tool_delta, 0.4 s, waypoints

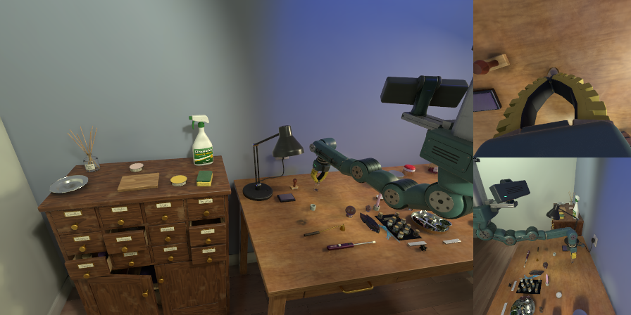R 454 714 1192, -4 99 13, 96 0 28, 0. Base. Camera 778, 0 43 90, 100 0 0

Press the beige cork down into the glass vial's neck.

R498499504500500500501 B500500500
